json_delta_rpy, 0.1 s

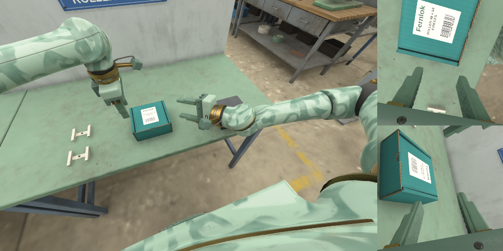R 478 -119 138, 73 63 -27, 34 0 94, 50. L 527 68 156, 1 0 -100, -100 0 -1, 50. Base. Head -20 54. Camera 151 -24 503, 55 -20 -81, -34 -94 0

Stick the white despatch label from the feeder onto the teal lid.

{"left": {"position": {"x": 0.0, "y": 0.3, "z": -0.2}}}
